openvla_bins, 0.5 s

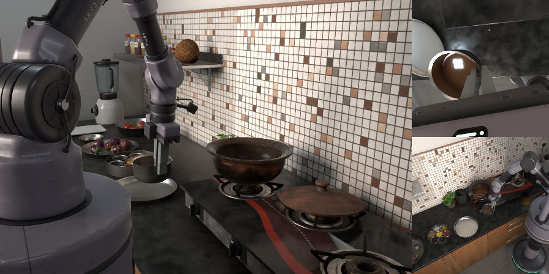R -124 86 1112, -8 92 39, 54 37 -76, 9. Camera 559, 0 -97 -26

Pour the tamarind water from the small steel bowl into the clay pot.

155 70 128 128 198 151 0
